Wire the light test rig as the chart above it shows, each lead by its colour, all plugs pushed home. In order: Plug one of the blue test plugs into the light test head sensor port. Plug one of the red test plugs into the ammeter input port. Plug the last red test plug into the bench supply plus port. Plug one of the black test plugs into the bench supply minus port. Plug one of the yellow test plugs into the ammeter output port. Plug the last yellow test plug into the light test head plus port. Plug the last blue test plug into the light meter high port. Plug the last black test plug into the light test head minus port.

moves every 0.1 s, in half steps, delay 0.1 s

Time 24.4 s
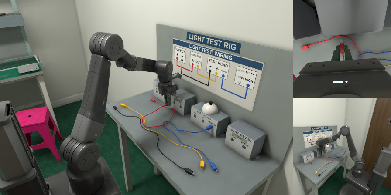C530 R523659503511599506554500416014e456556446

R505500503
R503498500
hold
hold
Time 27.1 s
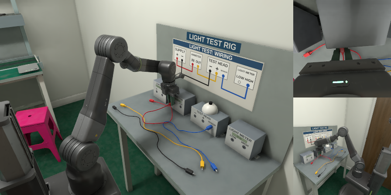C530 R527660506511599507554500416014e460558449

R524498514506500492500
R529498515
R532498517507500490500
R535498520
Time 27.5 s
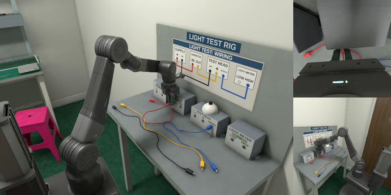C530 R528660506511599507554500416014e460559449

R535498520
R504502501500500500500
hold
hold
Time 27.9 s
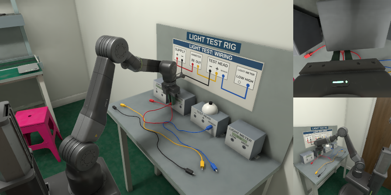C530 R528660506511599507554500416014e461559449

hold
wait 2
R503502500
R501502498
R498502496
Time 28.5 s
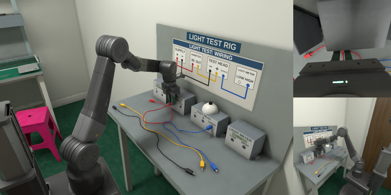C530 R528660506511599507554500416014e460559449

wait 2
R498502496500500500510
R500500497
hold
R500498497
hold
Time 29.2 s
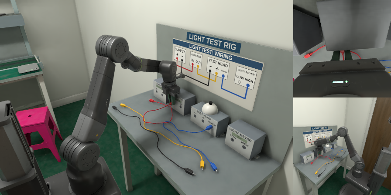C530 R529660506511599508554500416018e460558449

R500494497
R497490498
R493486495
R485474490
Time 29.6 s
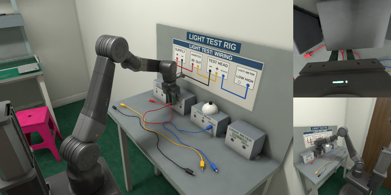C530 R528659506511599507554500416024e460558448

R478462487500496500500
R472460491499488502500
R471468499497476500500
R472484512496462499500
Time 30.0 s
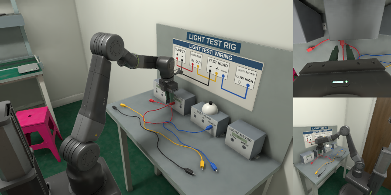C530 R524652504511599508557500418024e456555444

R471496524494450501500
R471504531494440501500
R470504533494436498500
R470504533495436497500
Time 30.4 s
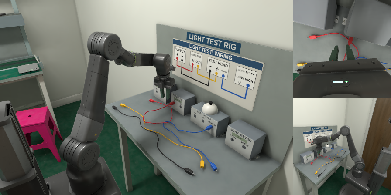C530 R518651509508599507583497444024e454555446

R470504533495434497500
R470506533495434497500
R470504533495436497500
R470504533496436495500
